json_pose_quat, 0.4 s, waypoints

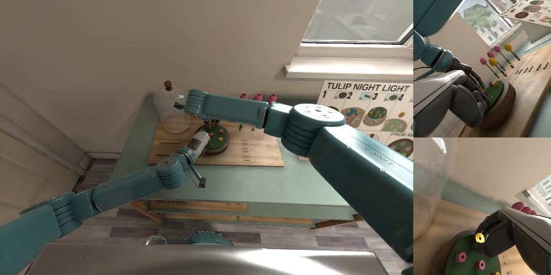R 569 -11 62, 0 1 -100, 81 -58 -1, 18, tips 14 31 124, 24 63 125, 7 64 124. L 477 7 54, 49 -24 -84, -76 35 -55, 0, tips 21 -44 80, 18 -43 123, 6 -43 74. Base. Camera 143 2 548, 59 1 -80, 2 -100 0
{"right": {"position": [0.569, -0.011, 0.062], "rotation": [0.004, -0.890, -0.456, -0.002], "gripper": 0.018, "thumb": [0.014, 0.031, 0.124], "index": [0.024, 0.063, 0.125], "middle": [0.007, 0.064, 0.124]}, "left": {"position": [0.477, 0.007, 0.054], "rotation": [0.151, -0.516, 0.808, -0.242], "gripper": 0.000, "thumb": [0.021, -0.044, 0.080], "index": [0.018, -0.043, 0.123], "middle": [0.006, -0.043, 0.074]}, "base": [0.000, 0.000, 0.000]}

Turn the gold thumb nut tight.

{"right": {"position": [0.570, -0.012, 0.062], "rotation": [0.000, -0.912, -0.409, 0.001], "gripper": 0.003, "thumb": [0.018, 0.045, 0.120], "index": [0.023, 0.057, 0.123], "middle": [0.006, 0.061, 0.123]}, "left": {"position": [0.476, 0.009, 0.042], "rotation": [0.147, -0.520, 0.810, -0.227], "thumb": [0.021, -0.045, 0.080], "index": [0.020, -0.033, 0.117], "middle": [0.007, -0.043, 0.075]}, "base": [0.000, 0.001, 0.000]}
